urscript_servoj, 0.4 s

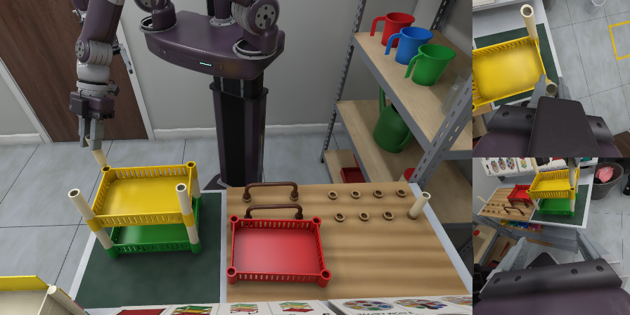R joints 53 16 39 128 69 53 3, 281 -205 325, 41 70 -59, 82 -56 -10, 94. L joints -32 48 -4 104 111 -20 -77, 532 -25 304, 50 7 -86, 13 -99 0, 23. Torso joints 891. Base. Camera 813 590 803, -59 -38 -71, -52 86 -3
servoj([0.9276, 0.2754, 0.6761, 2.2401, 1.2099, 0.9262, 0.0590]) # right
rq_move(0) # right
servoj([-0.5639, 0.8358, -0.0726, 1.8222, 1.9415, -0.3552, -1.3372]) # left
rq_move(194) # left
set_torso([0.891])
set_base([0.000, 0.000, 0.0000])

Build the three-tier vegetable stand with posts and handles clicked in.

servoj([-0.5644, 0.8624, -0.0429, 1.8021, 1.8466, -0.3437, -1.2363]) # left
rq_move(222) # left
set_base([0.000, 0.000, 0.0003])
